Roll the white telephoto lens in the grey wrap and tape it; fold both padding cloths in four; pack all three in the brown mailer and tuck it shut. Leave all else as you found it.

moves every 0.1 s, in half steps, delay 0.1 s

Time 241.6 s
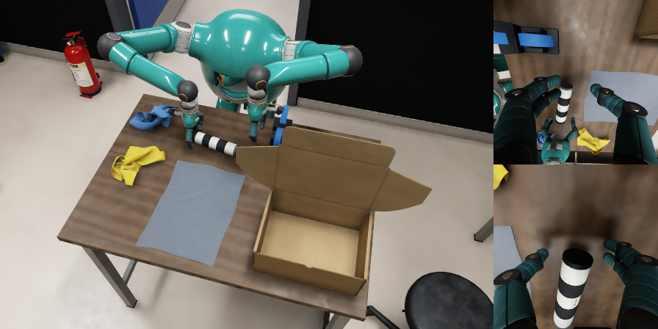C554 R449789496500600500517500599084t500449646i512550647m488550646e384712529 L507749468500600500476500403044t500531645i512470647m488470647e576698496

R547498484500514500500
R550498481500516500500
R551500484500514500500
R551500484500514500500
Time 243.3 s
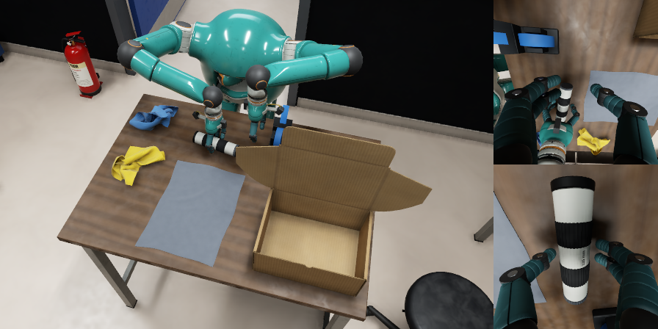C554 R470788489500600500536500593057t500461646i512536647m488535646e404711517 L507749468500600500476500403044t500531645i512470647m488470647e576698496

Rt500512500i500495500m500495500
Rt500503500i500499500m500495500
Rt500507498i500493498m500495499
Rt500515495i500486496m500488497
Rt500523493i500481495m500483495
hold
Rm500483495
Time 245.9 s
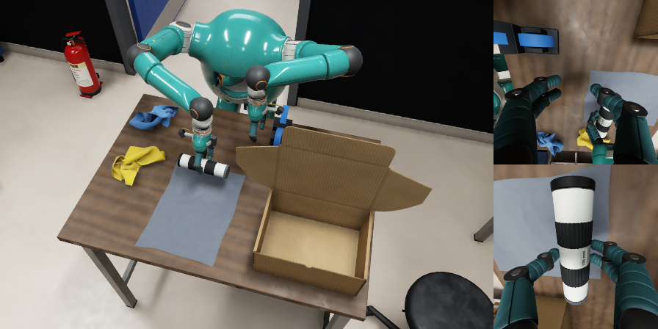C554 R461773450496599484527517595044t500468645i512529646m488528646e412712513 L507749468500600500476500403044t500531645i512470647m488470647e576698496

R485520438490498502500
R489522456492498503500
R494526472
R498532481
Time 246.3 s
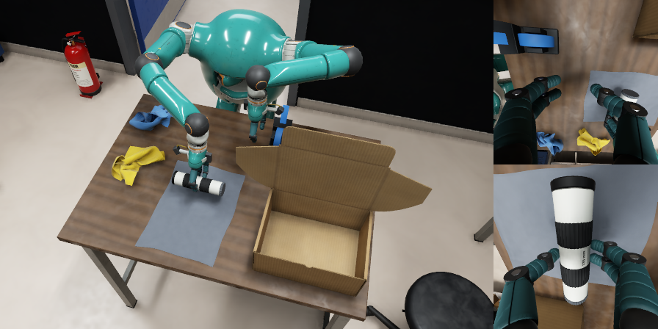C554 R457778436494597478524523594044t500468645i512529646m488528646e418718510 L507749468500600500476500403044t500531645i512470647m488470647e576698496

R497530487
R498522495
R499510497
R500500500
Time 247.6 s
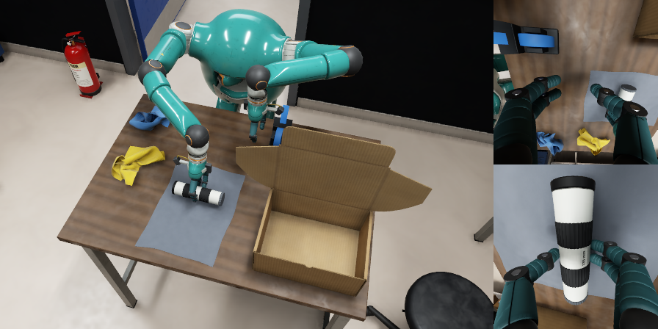C554 R457787433494597477524524594044t500468645i512529646m488528646e419723508 L507749468500600500476500403044t500531645i512470647m488470647e576698496

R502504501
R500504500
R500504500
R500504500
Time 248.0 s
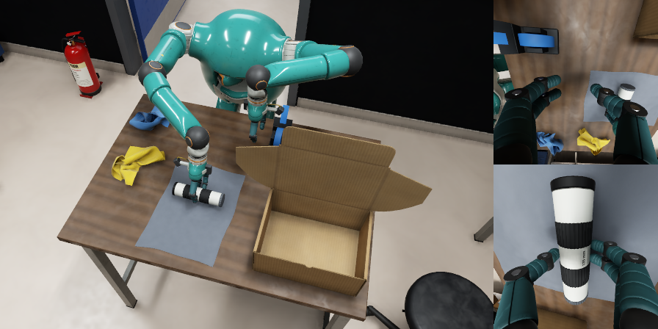C554 R457788433494597477524524594043t500468645i512529646m488528646e419724508 L507749468500600500476500403044t500531645i512470647m488470647e576698496

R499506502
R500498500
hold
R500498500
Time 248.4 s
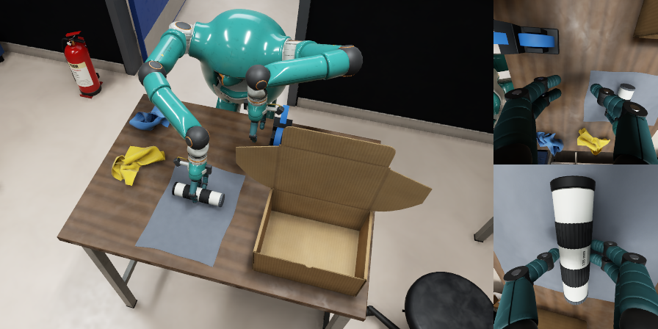C554 R457788433494597477524524594043t500468645i512529646m488528646e419724508 L507749468500600500476500403044t500531645i512470647m488470647e576698496

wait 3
R500500500t500515496i500488497m500488497
Rt500503500i500497500m500497500
Rt500499500i500501500m500501500
Rt500498500i500502500m500503500
Rt500497500i500504500m500504500
Rt500495500i500506500m500506500
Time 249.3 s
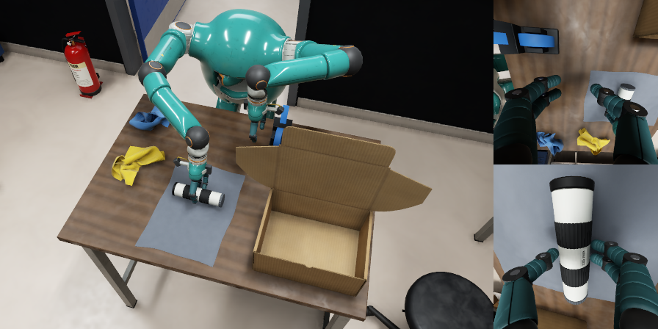C554 R457788433494597477524524594048t500465646i512531647m488530646e419724508 L507749468500600500476500403044t500531645i512470647m488470647e576698496

Rt500490500i500511500m500511500
Rt500493500
Rm500507500
hold
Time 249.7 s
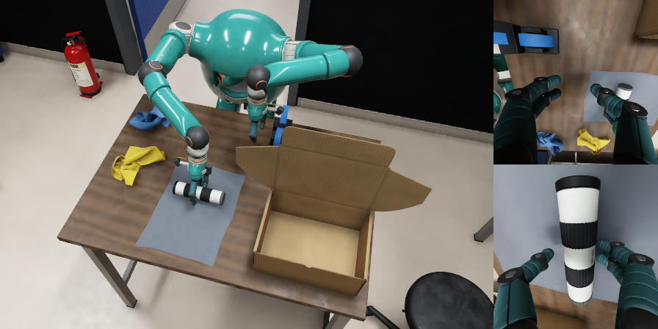C554 R457788433494597477524524594064t500458646i512539647m488539646e419724508 L507749468500600500476500403044t500531645i512470647m488470647e576698496

hold
hold
hold
hold
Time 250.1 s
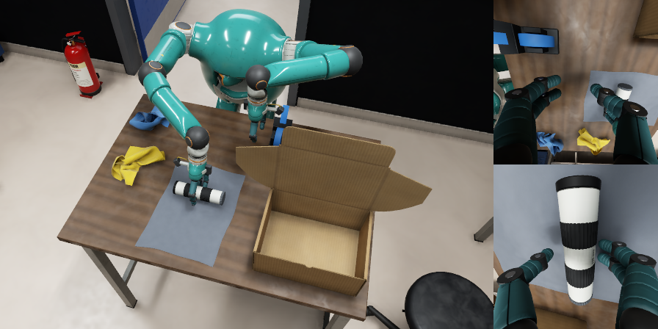C554 R457788433494597477524524594068t500457646i512542647m488542646e419724508 L507749468500600500476500403044t500531645i512470647m488470647e576698496

hold
hold
hold
hold
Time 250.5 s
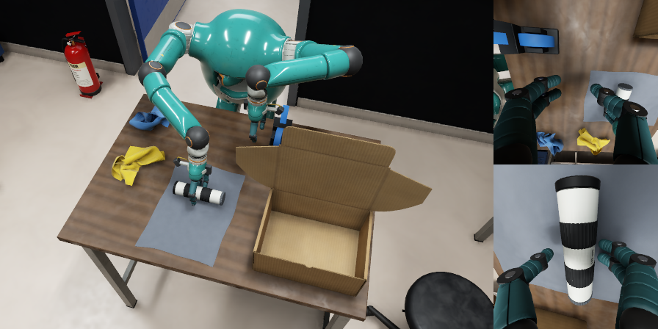C554 R457788433494597477524524594068t500457646i512542647m488542646e419724508 L507749468500600500476500403044t500531645i512470647m488470647e576698496

R500498500
R502492501 L496504498
R501482503 L494510495
R500472504 L491518491
R500462504501500498500 L488522489
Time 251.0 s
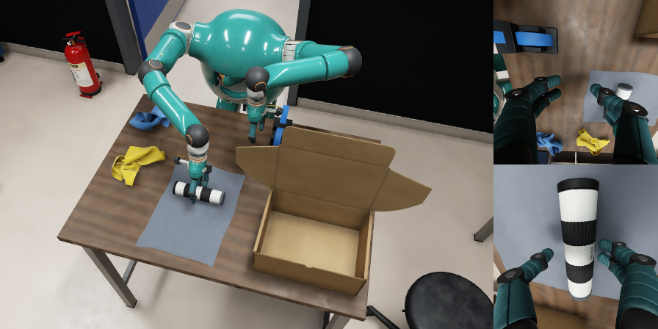C554 R457785433494597477524524594068t500457646i512542647m488542646e419723508 L506750468500600500476500403044t500531645i512470647m488470647e575698495

R503456508 L483528489
R503456513503500499500t500501500i500499500m500499500 L479532485i500501500m500501500
R499468520504500500500 L473538482t500499501
R494482524507500499500t500504500i500496500m500496500 L468542479t500500501
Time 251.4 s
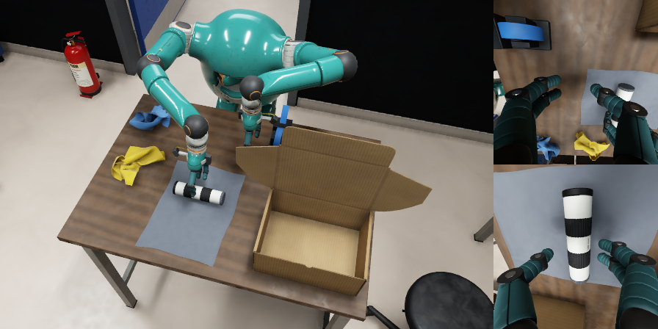C554 R457776435495597478524523594067t500457646i512542647m488542646e419719509 L502757465500600500476500403044t500531645i512470647m488470647e572700493

R487494534510500498500t500505500i500496500m500496500 L463544476502500501500t500496499i500504499m500504499
R479498541511500497500t500503500i500497500 L458542476t500498500i500502500m500502500
R469500547511500497500m500499500 L457542478t500495499i500504499m500504499
R466500552513500496500t500507499i500494500m500494500 L459542479500500500500t500499500i500501500m500501500
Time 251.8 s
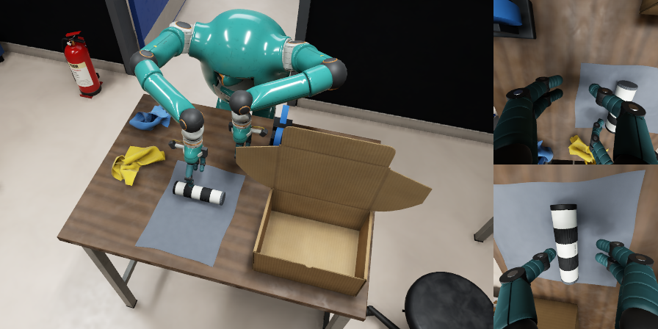C554 R454775443496599484524516596060t500461646i512538647m488538646e413716512 L494766460500600501476501403039t500529645i512473646m488473646e564704488

R469500552513500496500t500503500i500497500m500497500 L463544481t500496499i500503499m500503499e456516484
R474502547513500497500t500505500i500495500m500495500 L468544484500500500500t500501500i500499500m500499500e462516487
R478512543513500497500t500505500i500495500m500495500 L475546487t500497500i500502500m500502500e471520487
R484522539511500497500i500495500m500495500 L480546490502500501500t500499501i500501501m500501501e477522488
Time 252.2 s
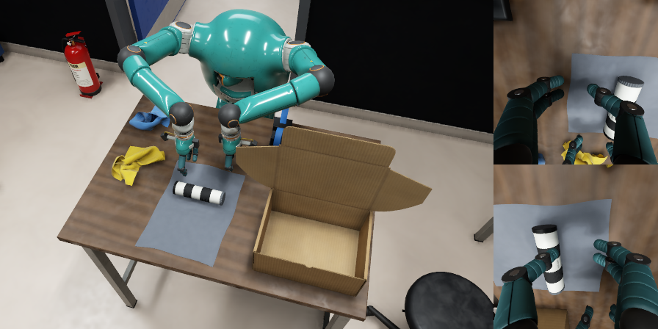C554 R448775454499600493524507597052t500466645i512534647m488534647e403715516 L486776456501600501476502403035t500526645i512474646m488474646e554708484

R489534535510500498500t500505500i500495500m500495500 L486542493t500495499i500504500m500504500
R491540527507500499500t500505500i500495500m500495500 L490538493t500499500i500502500m500502500
R493540521507500499500t500505500i500495500m500495500 L491530495t500496499i500503499m500503499
R494534517505500498500t500505500i500495500m500495500 L495526497t500501501i500500501m500500501
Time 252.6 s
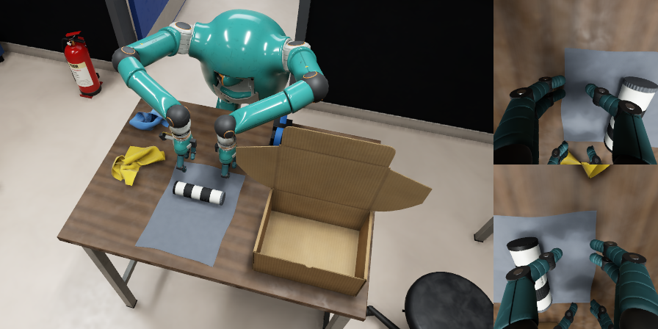C554 R445782460500600499524501597041t500471645i512529647m488529647e397717517 L483783454500600502476502403029t500523645i512477646m488477646e550712482

R498526513505500498500t500502500i500498500m500499500 L496520498
R498520508t500508498i500493499m500493499 L498514499i500499501m500499501
R500510504t500502500i500498500m500498500 L500508500
Rt500509497i500493498m500492498 Lt500501500
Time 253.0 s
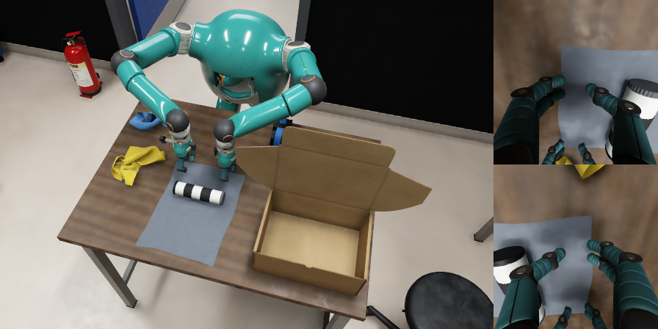C554 R444788464501600503525497597029t500478645i512523646m488523646e395720517 L482788453500600502476502403030t500524645i512477647m488477647e549715481

Rt500497501i500501500m500501500
hold
R501502498m500503501
R500508500 L500506500
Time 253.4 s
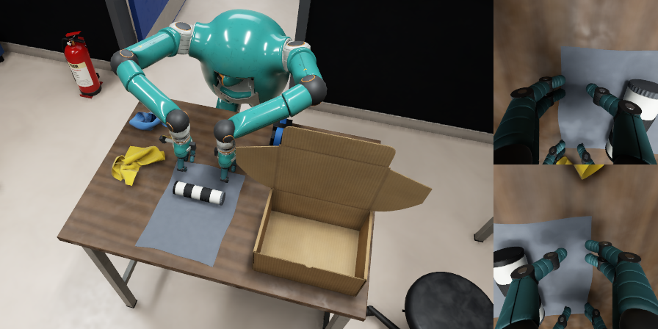C554 R444788464501600503525497597027t500478645i512522646m488522646e395720517 L482788453500600502476502403031t500525645i512477647m488477647e549715481

R500514500 L500512500
R500516500 L500516500
R502514501 L500516500
R502512501 L500512500
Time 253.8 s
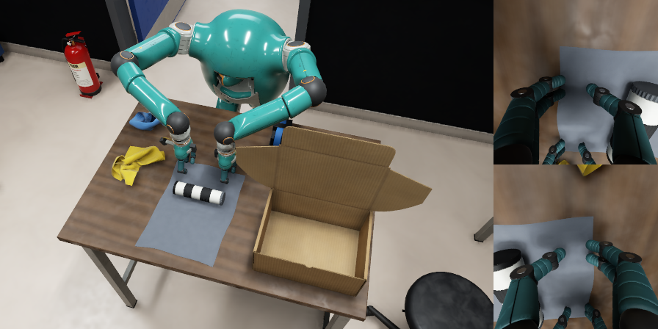C554 R445791463501600502525497597030t500476645i512523646m488523646e395721517 L482791453500600502476502403031t500525645i512477647m488477647e549716481

R500508500 L499508502
R500508500 L499508502
hold
L500508500i500500499m500500499
Rt500499501
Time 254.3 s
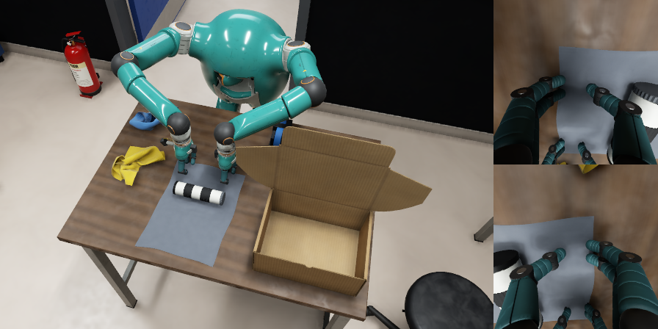C554 R445792464501600502525498597030t500476645i512523646m488523646e395722517 L482792453500600501476501403030t500524645i512477647m488477646e549716480

hold
hold
Lt500501501
Li500500501m500500501
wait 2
Rt500501500i500498500m500498500
R498508499t500506498i500495499m500495499 L500506500t500493498i500506498m500506498
Rt500515495i500489497m500489497 Lt500485495i500512496m500512496
R499506497t500523491i500483494m500483494 L499506497t500477491i500518494m500518494
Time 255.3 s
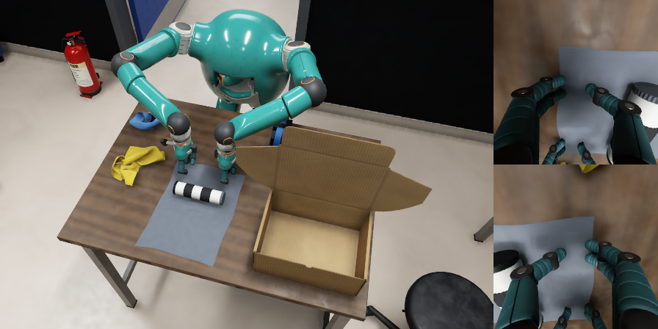C554 R445792463501600502525498597025t500479644i512520646m488521646e395722517 L482792453500600501476501403026t500522645i512479646m488479646e549716480

R499504497t500523490i500483494m500482493 L499506497t500477490i500518494m500517494
R499502497t500516493i500487495m500486495 Lt500484493m500513496
R498504499t500508498i500492498m500492498 L499502497t500495499i500506499m500506499
R499506497t500501502i500497501m500497501 L499504497t500515508i500490505m500490505
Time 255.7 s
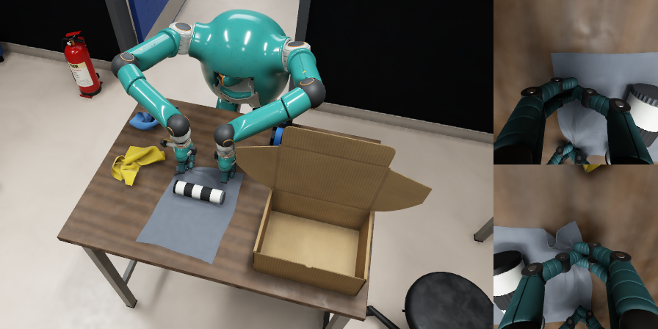C554 R445793463501600502524497597000t500500637i512505640m488504640e396723517 L482793453500600502476502403000t500502637i512495641m488495641e549717480

R499506497t500500502i500499501m500499501 L499506497m500490505
R499508497t500500502i500499502m500499502 L499508497t500511507i500491505m500491505
R497508496t500500501i500500501 L499512497501500498500t500505504i500495504m500496504
Rt500500501i500500501m500500501 L502510496t500498500i500501500m500501500
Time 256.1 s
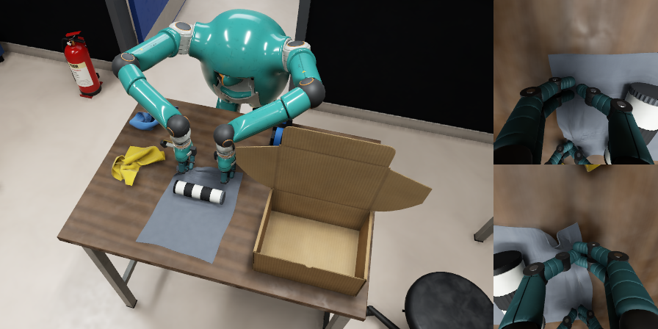C554 R445793462501600502524498597000t500498640i512504642m488504642e396723516 L482792452500600502476502403001t500509642i512491644m488491644e548717480

R497508496t500502500i500498500m500498500 L502510496t500488495i500510497m500510497
R496508494t500504499i500497499m500497499 L500510496t500481490i500516493m500516493
Rt500506497i500495498m500494498 L500508496
R497508496t500513493i500489496m500489496 L500506496t500486492i500512495m500512495
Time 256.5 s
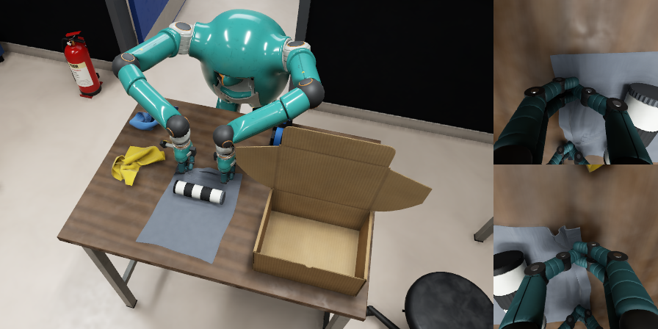C554 R444793462501600502525497597000t500499640i512504643m488504643e396723516 L482793452501600502476502403000t500502640i512497643m488497642e548717480

R497508496t500513492i500488495m500489495 Li500512495
Ri500488495m500489495 L500506496t500486492
Rt500513493i500488495m500489495 Lm500511495
hold
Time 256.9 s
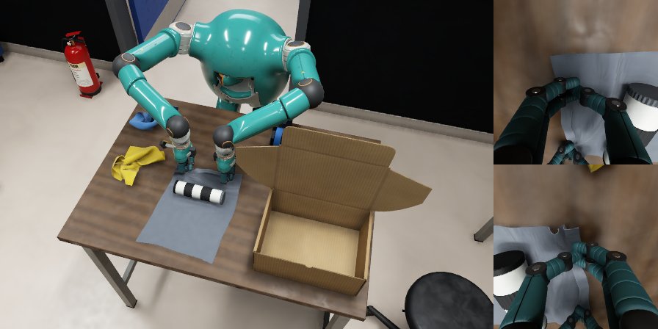C554 R444793462501600502525497597000t500501640i512503643m488501642e396723516 L482793451501600502476502403000t500501640i512498643m488498643e547718480

Li500512495m500512495
R499502497t500513492i500488494 L499502497t500507505i500496504m500496504
Rm500488495 Lt500505505i500498504m500498504
Rt500513492i500487494m500488494 Lt500503504i500500503m500499503
R500502500 Lt500500502i500502501m500502501
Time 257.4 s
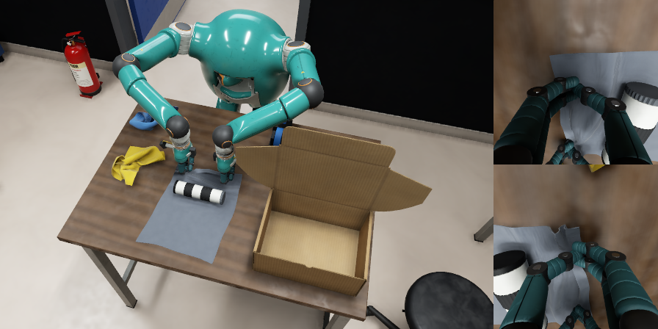C554 R444793461501600502525497597000t500501640i512503643m488501643e396723516 L481792451501600502476502403000t500504643i512497645m488497645e547717480

Lt500498502i500503501m500503501
Rt500514492i500487494 Lt500498499i500502499m500502499
Rm500488494 Lt500488494i500511495m500510495
Lt500479487i500519490m500518490
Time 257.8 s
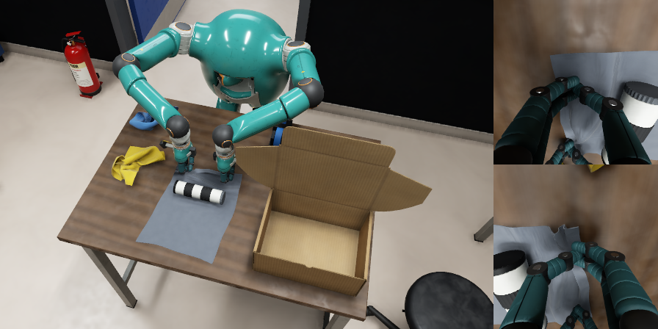C554 R444793462501600502525497597000t500501641i512502643m488501643e396723516 L481792451501600502476502403000t500503645i512498647m488498646e547717480

Rt500514491 Lt500476485i500520489m500520489
Ri500487494
R498500499m500487494 L501504498
R498496499t500515491 L501500498t500479486
R501492498i500487493 L501494498
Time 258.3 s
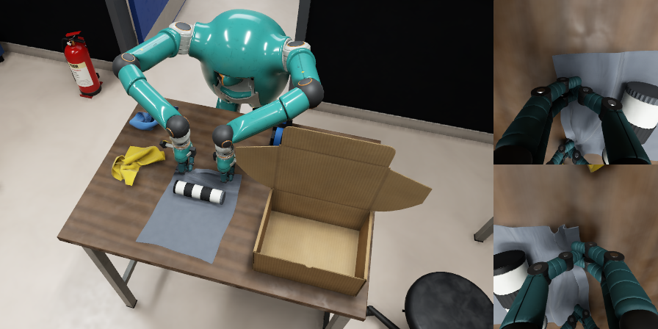C554 R444793462501600502525497597000t500501641i512502644m488501643e396723516 L481792451501600502476502403000t500500644i512500645m488500645e547717480

R501488498i500486493m500487493 L500490500
R500486500 L500488500
R500488500t500516490 L500488500
R500492500m500486493 L500490500
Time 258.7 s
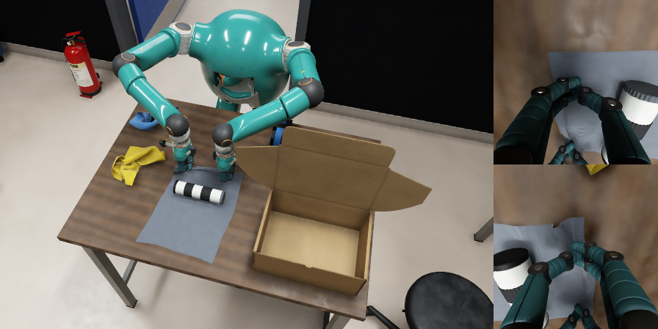C554 R444790461501600503524497597000t500501641i512501644m488500644e396722516 L481790451501600502476503403000t500500644i512500646m488500645e547717480

Lt500505502i500496501m500496501
Ri500486492
Rm500486492
Rt500513492i500488494m500488494 Lt500499499i500501499m500502499
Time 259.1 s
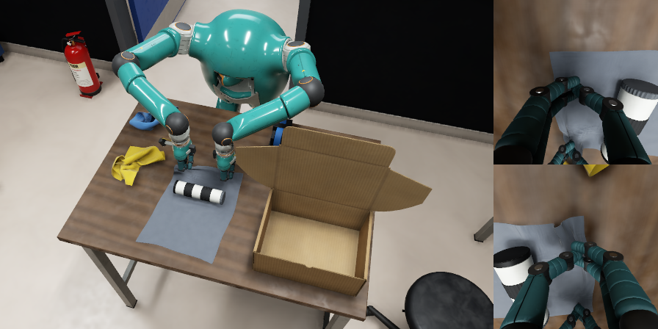C554 R444789461501600502524497597000t500501641i512501644m488500644e396721516 L481789451501600502476502403000t500503645i512497646m488497646e547716480

Rt500507496i500493497m500494497 Lt500500499i500501499m500501499
R500500500t500501499i500498499m500499499 Lt500502500i500499500m500501500
Rt500495501i500503501m500503501 Lt500501500i500499500
Rt500495502m500504502 Li500500499
Ri500503501 Li500500499
Rt500496501 Li500499500
Rt500496501m500503501 Li500500501
Lt500501500i500499501m500499500
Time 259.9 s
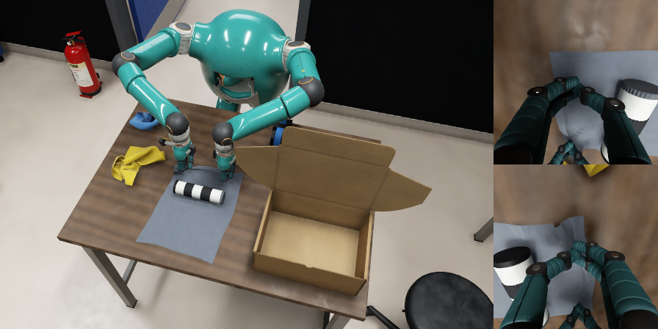C554 R444789461501600502525497597000t500498642i512504645m488503646e396721516 L481789451501600502476502403000t500503644i512497646m488497646e547716480

Lt500504500i500497501m500496500
Rt500496501 L502502501t500508501i500493501m500493501
Rm500504501 L503502504t500519501i500482501m500482501
Lt500509502i500492501m500492501
Ri500502501 L501500503t500512501i500488500m500488500
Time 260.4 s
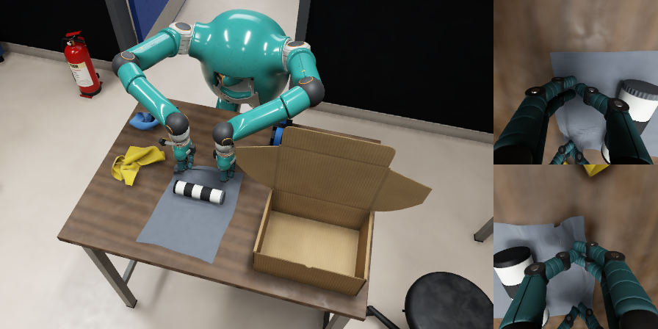C554 R444789461501600502525497597000t500497642i512504645m488503645e396721516 L482789452501600502476503403004t500511645i512490647m488490647e548716480

Rt500498501 L503500504t500504501i500495500m500495500
Rt500505498i500496498m500495498 Lt500512500i500487500m500488500
Rt500515493i500488494m500487494 L501502503t500513500i500486500m500486500
Rt500522487i500482490m500482490
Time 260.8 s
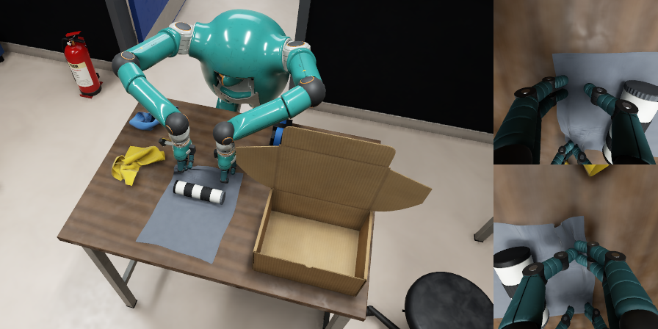C554 R444789461501600502525497597000t500495642i512506646m488506646e396721516 L482789452501600502476502403026t500522646i512479647m488479647e548716480

Rt500516491i500486493m500486493 Li500494499m500493499
Rt500508496i500492497m500492497
Rt500501500i500498500m500498500
Rt500495502i500503501m500503501
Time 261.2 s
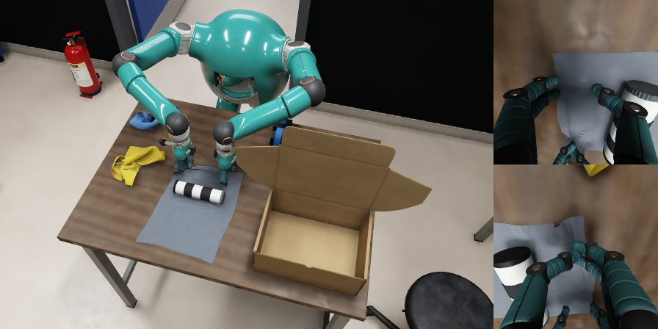C554 R444789461501600502525497597000t500500641i512503645m488503645e396721516 L482790452501600502476502403047t500533646i512469646m488468646e549716480

Rt500495502i500503501m500503501
hold
hold
L501502498
Rt500505498i500495498m500495498 L500508496
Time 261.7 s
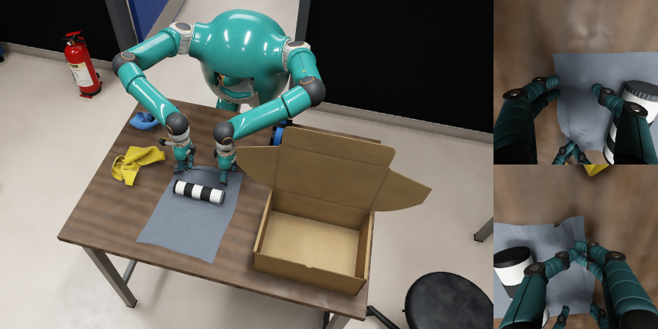C554 R444789461501600502525497597000t500495643i512506646m488506646e396721516 L482790452501600502476503403048t500533646i512469646m488468646e549716480

Rt500514492i500487494m500487494 L499514493
Rt500521487i500482490m500482490 L497516492
Rt500516491i500486493m500486493 L496516494
Rt500508495i500493496m500493496 L499516497t500501500
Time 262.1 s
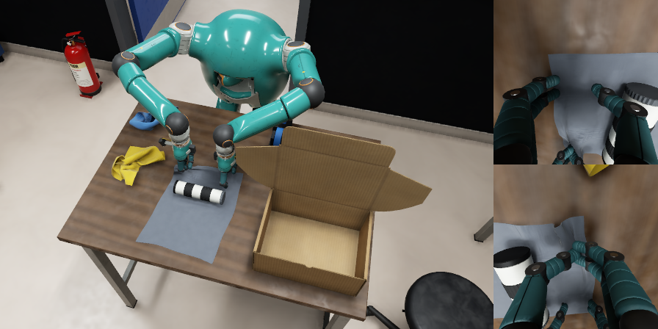C554 R444789461501600502525497597000t500499641i512503645m488503645e396721516 L482792451501600502476502403047t500532645i512469646m488468646e548717480

Rt500501499i500498499m500498499 L500512500
Rt500495502i500503501m500503501 Lt500503501
Rt500495502i500503501m500503501 L500510500t500504501
Lm500501501
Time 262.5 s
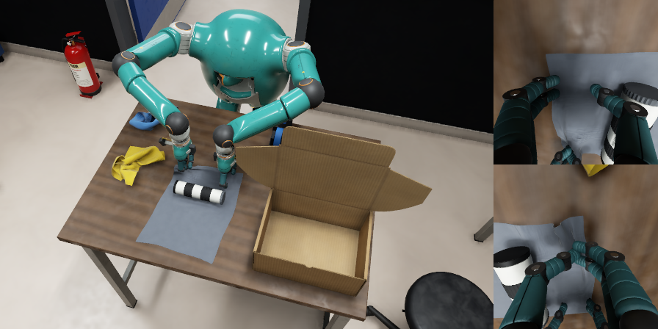C554 R444789462501600502525497597000t500498641i512504645m488504645e396722516 L482792451501600501476501403045t500530645i512468646m488468646e548717480

L500508500t500505502
Ri500501501 Li500500501
Rt500505498i500496499m500496499 Lt500505502
Rt500515492i500488494m500488494
Rt500521487i500482490m500482490 Lt500505501
